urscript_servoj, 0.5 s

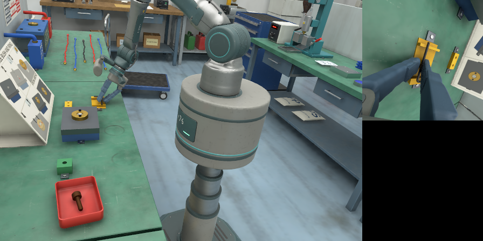R joints 65 57 108 83 32 -46, 375 -427 20, 53 9 -84, 84 -16 52, 8. Torso joints 289. Camera 677 834 620, -45 -76 -47, -88 45 12
servoj([1.1299, 0.9949, 1.8937, 1.4436, 0.5550, -0.7990])
rq_move(232)
set_torso([0.289])

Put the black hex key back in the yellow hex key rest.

servoj([1.1610, 0.8534, 1.9601, 1.2988, 0.5781, -0.6631])
rq_move(170)
